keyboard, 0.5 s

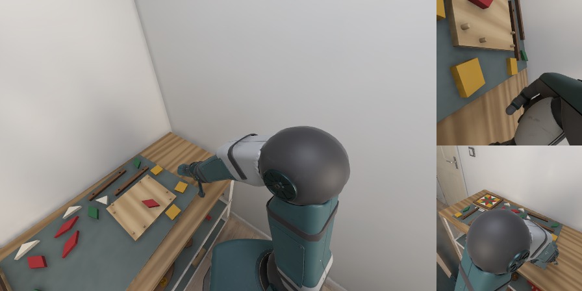R -134 603 415, 12 84 53, -97 0 23, 31, tips 15 15 125, 15 78 126, 6 43 74. Base. Camera 680, 0 71 71, 100 0 0

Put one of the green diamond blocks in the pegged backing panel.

> d1 w1 B 61 4 6.9
